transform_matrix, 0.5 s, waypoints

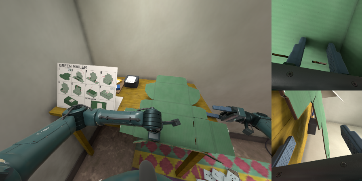R 513 -386 844, 23 97 -4, -36 12 92, 90. L 393 -76 798, 39 -23 -89, -90 10 -42, 42. Base. Camera 115 9 1243, 81 8 -58, 10 -100 0
right matrix: -0.903 -0.364 0.227 0.513 0.195 0.123 0.973 -0.386 -0.382 0.923 -0.040 0.844; gripper: 0.090
left matrix: -0.183 -0.904 0.386 0.393 -0.968 0.096 -0.233 -0.076 0.173 -0.416 -0.892 0.798; gripper: 0.042
base: 0.000 0.000 0.000

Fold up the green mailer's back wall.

right matrix: -0.928 -0.363 0.083 0.524 0.043 0.116 0.992 -0.308 -0.369 0.925 -0.092 0.845; gripper: 0.038
left matrix: -0.180 -0.909 0.375 0.394 -0.968 0.097 -0.230 -0.076 0.172 -0.405 -0.898 0.786
